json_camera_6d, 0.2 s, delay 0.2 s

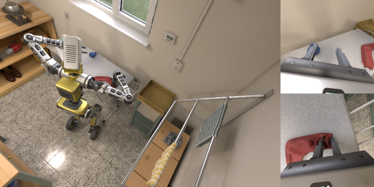R -272 -84 1622, -23 52 83, 62 73 -28, 25. L -594 -472 1624, 72 2 69, 33 87 -37, 60. Base. Camera 2195, 18 -57 -80
{"right": {"position": [-0.272, -0.084, 1.622], "rotation": [0.748, -0.451, 0.486, 0.623, 0.729, -0.284], "gripper": 0.025}, "left": {"position": [-0.594, -0.472, 1.624], "rotation": [0.608, -0.496, -0.620, 0.331, 0.868, -0.370], "gripper": 0.060}, "base": [0.000, 0.000, 0.000]}

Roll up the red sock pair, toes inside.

{"right": {"position": [-0.276, -0.087, 1.624], "rotation": [0.748, -0.451, 0.487, 0.623, 0.728, -0.284], "gripper": 0.013}, "left": {"position": [-0.594, -0.472, 1.624], "rotation": [0.607, -0.496, -0.621, 0.331, 0.868, -0.370], "gripper": 0.060}, "base": [0.000, 0.000, 0.000]}
